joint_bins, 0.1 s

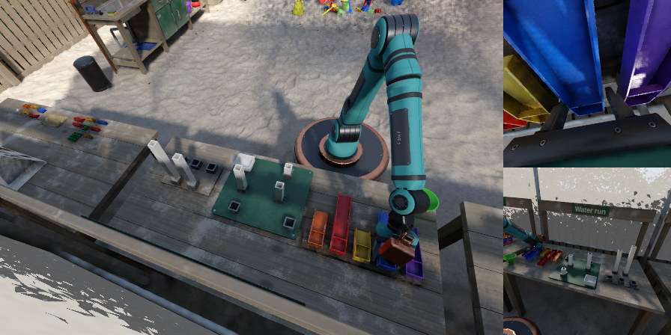R joints -21 9 115 -32 22 44, 774 232 41, 62 3 -78, -5 100 0, 66. Camera 1101 -25 893, -50 -31 -81, -40 91 -11

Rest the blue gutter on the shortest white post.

128 128 128 128 128 127 87
